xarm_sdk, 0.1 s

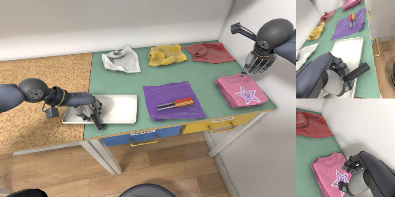R 600 -349 958, 0 0 -100, 74 -68 0, 30, tips 15 24 124, 21 69 125, 4 69 126, -12 70 122, -28 72 109. L 410 260 836, -11 -9 -99, -67 74 1, 23, tips 15 -29 124, 21 -67 125, 4 -67 125, -12 -69 122, -27 -71 109. Base. Head 5 52. Camera 125 6 1343, 61 5 -79, 9 -100 0
right.set_servo_cartesian([600.5, -348.7, 957.7, -179.9, 0.1, 47.4])
right.set_gripper_position(269)
right.move_thumb(14.8, 24.1, 124.1)
right.move_index(21.3, 69.5, 125.2)
right.move_middle(4.0, 69.4, 125.6)
right.move_ring(-12.0, 70.0, 121.7)
right.move_little(-28.0, 71.8, 109.1)
left.set_servo_cartesian([410.0, 259.6, 836.4, 179.6, -8.1, -137.8])
left.set_gripper_position(207)
left.move_thumb(15.5, -28.6, 123.9)
left.move_index(20.8, -66.8, 125.1)
left.move_middle(3.8, -67.2, 125.4)
left.move_ring(-12.4, -68.8, 121.7)
left.move_little(-27.0, -71.2, 109.4)
base.move(0.0, 0.0, 0.0)
head.move(4.9, 51.9)

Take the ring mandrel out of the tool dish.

right.set_servo_cartesian([600.4, -348.8, 957.7, -179.9, 0.1, 47.4])
right.move_thumb(14.8, 24.2, 124.1)
right.move_index(21.6, 69.8, 125.8)
right.move_middle(4.0, 69.4, 125.5)
right.move_ring(-12.1, 70.1, 121.8)
right.move_little(-28.0, 71.9, 109.0)
left.set_servo_cartesian([410.1, 259.7, 831.3, 179.6, -8.1, -137.8])
left.set_gripper_position(249)
left.move_thumb(14.6, -25.6, 124.7)
left.move_index(20.8, -68.4, 125.8)
left.move_middle(3.8, -67.5, 125.4)
left.move_ring(-12.4, -68.7, 121.7)
left.move_little(-27.0, -70.6, 109.4)
